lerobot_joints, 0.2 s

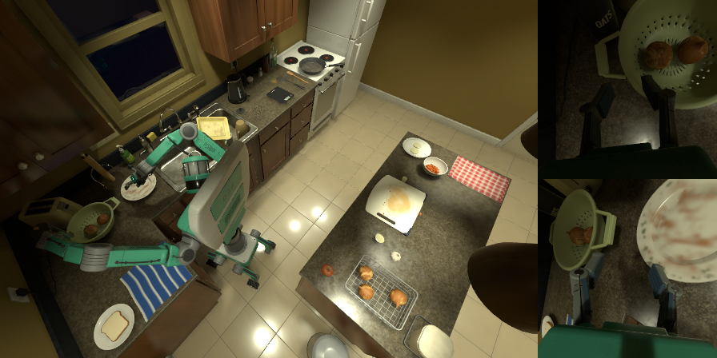R joints 135 5 55 92 99 28 -67, 588 76 168, 57 46 -68, -16 -75 -64, 62. L joints 149 28 2 74 -15 -42 -19, 662 490 189, 54 -9 -84, -13 -99 2, 40. Torso joints 242. Base. Camera -560 365 1349, 26 -48 -84, -91 -41 -4
{"right_j1.pos": 135.2, "right_j2.pos": 5.3, "right_j3.pos": 54.7, "right_j4.pos": 92.5, "right_j5.pos": 99.4, "right_j6.pos": 27.9, "right_j7.pos": -67.3, "right_grip.pos": 54, "left_j1.pos": 149.3, "left_j2.pos": 28.4, "left_j3.pos": 2.3, "left_j4.pos": 74.4, "left_j5.pos": -14.7, "left_j6.pos": -42.0, "left_j7.pos": -19.1, "left_grip.pos": 34, "t1.pos": 241.5, "forward.pos": 0.0, "left.pos": 0.0, "turn_left.pos": 0.0}

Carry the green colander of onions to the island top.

{"right_j1.pos": 134.4, "right_j2.pos": -1.9, "right_j3.pos": 49.2, "right_j4.pos": 90.7, "right_j5.pos": 73.0, "right_j6.pos": 20.6, "right_j7.pos": -34.6, "right_grip.pos": 54, "left_j1.pos": 146.7, "left_j2.pos": 33.4, "left_j3.pos": 4.1, "left_j4.pos": 73.5, "left_j5.pos": -15.6, "left_j6.pos": -35.7, "left_j7.pos": -23.9, "left_grip.pos": 34, "t1.pos": 241.7, "forward.pos": 0.0, "left.pos": -0.1, "turn_left.pos": 0.0}
